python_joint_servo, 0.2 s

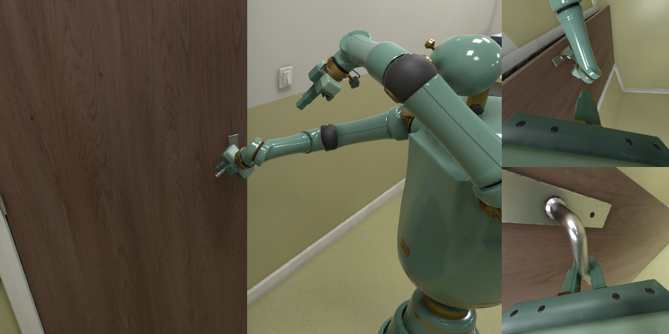R joints 65 37 -60 82 41 -100 -1, 672 -368 976, 62 -53 -58, -64 9 -77, 16. L joints 141 -20 -93 70 -108 88 -103, 425 -227 1259, 60 -23 -77, -4 95 -31, 0. Torso joints 333. Camera 565 818 1574, 0 -90 -44, -100 -1 0
right.servo_j([1.137, 0.647, -1.050, 1.429, 0.715, -1.741, -0.010])
right.gripper.move(0.016)
left.servo_j([2.467, -0.346, -1.625, 1.228, -1.892, 1.536, -1.799])
left.gripper.move(0.000)
torso.move(0.333)

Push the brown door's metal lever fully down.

right.servo_j([1.088, 0.638, -1.006, 1.544, 0.667, -1.795, 0.165])
right.gripper.move(0.000)
left.servo_j([2.469, -0.345, -1.624, 1.232, -1.893, 1.537, -1.796])
